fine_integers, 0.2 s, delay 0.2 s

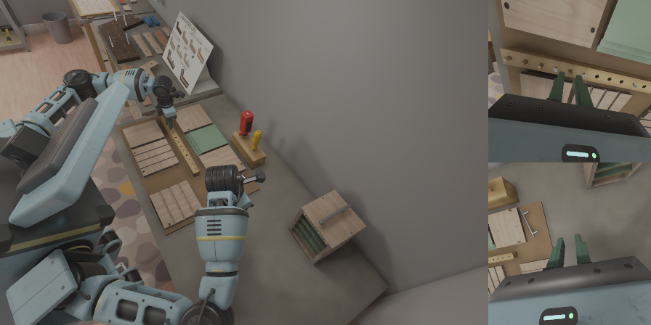R 547 -324 243, 40 -6 -92, -16 -99 0, 20. L 607 259 76, 0 0 -100, -16 -99 0, 20. Base. Camera 243 -559 944, 46 40 -79, 75 -65 11
54659,-32357,24258,30345,-2436,6393,2028,60725,25898,7598,31298,-2470,-60,2028,0,0,0

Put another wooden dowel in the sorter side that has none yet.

54658,-32364,24254,30350,-2416,6408,2028,61132,25708,5684,31300,-2470,-52,2028,-4,0,0
